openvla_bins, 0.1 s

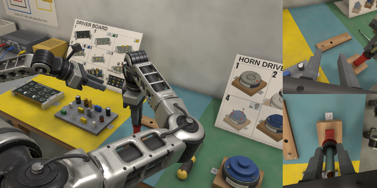R -14 80 865, 0 84 55, -37 51 -78, 26. L -142 -33 912, 78 33 54, 33 52 -79, 31. Base. Camera 691, 1 -84 -55

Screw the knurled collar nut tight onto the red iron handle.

128 128 128 128 161 150 37 128 128 128 128 128 128 72 128 128 128
